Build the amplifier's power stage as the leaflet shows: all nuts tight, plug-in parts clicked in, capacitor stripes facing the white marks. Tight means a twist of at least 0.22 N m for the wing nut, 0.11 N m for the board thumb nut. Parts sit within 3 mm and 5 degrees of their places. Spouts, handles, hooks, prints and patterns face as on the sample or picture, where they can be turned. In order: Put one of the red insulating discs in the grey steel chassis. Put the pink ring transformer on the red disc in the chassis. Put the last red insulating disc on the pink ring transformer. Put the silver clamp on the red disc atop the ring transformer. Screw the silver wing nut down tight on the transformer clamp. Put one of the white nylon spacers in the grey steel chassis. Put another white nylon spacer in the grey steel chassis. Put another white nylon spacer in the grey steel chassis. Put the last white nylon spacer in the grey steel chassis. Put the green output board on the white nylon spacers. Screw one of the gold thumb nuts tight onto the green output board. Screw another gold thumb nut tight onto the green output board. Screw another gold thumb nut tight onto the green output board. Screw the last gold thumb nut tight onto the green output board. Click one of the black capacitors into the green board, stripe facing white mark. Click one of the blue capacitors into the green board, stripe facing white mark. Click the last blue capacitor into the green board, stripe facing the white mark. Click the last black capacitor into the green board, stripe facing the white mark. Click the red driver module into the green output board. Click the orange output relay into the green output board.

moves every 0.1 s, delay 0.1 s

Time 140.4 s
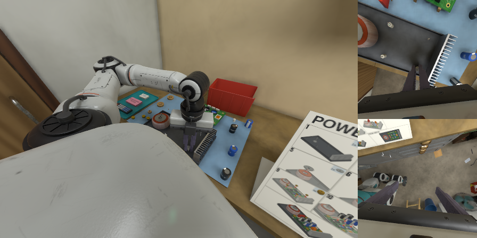C543 R598560166500600500553500415128e553507107 L510605316500600500599500484010e443541350 E558542

hold
hold
hold
L500500500500500500511
hold
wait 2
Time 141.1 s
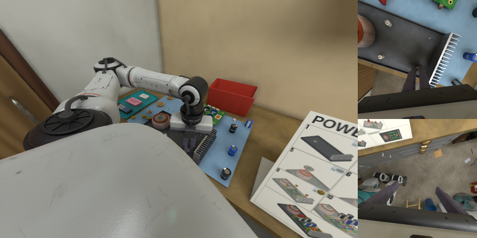C543 R598560166500600500553500415128e553507107 L510607316500600500599500484014e443542350 E558542

hold
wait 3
L500490500
L500477500
L501463500
L502457502
